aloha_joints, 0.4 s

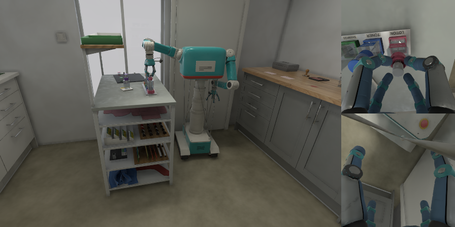R joints -34 7 -26 122 -6 -87 28, 130 -214 580, -1 0 -100, 98 -21 -1, 126, tips 0 -73 123, 72 0 123, 0 72 123, -72 0 123. L joints 88 132 93 71 71 90 42, -392 536 1009, 0 -1 -100, -69 -72 1, 31, tips 0 23 123, 22 0 122, 0 -22 122, -23 0 123. Torso joints 390. Base. Camera -1876 575 1356, 90 -13 -42, -13 -99 2
[1.543, 2.302, 1.622, 1.234, 1.238, 1.568, 0.725, 0.25, 0.000, 0.023, 0.123, 0.022, 0.000, 0.122, 0.000, -0.022, 0.122, -0.023, 0.000, 0.123, -0.588, 0.123, -0.451, 2.123, -0.108, -1.512, 0.494, 1.00, 0.000, -0.073, 0.123, 0.072, 0.000, 0.123, 0.000, 0.072, 0.123, -0.072, 0.000, 0.123, 0.390, 0.000, 0.000, 0.000]

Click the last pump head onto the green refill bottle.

[1.471, 2.240, 1.593, 1.284, 1.243, 1.649, 0.715, 0.27, 0.000, 0.024, 0.123, 0.024, 0.000, 0.123, 0.000, -0.023, 0.123, -0.024, 0.000, 0.123, -0.587, 0.123, -0.451, 2.122, -0.108, -1.512, 0.494, 1.00, 0.000, -0.073, 0.123, 0.072, 0.000, 0.123, 0.000, 0.072, 0.123, -0.072, 0.000, 0.123, 0.390, 0.000, 0.000, 0.000]
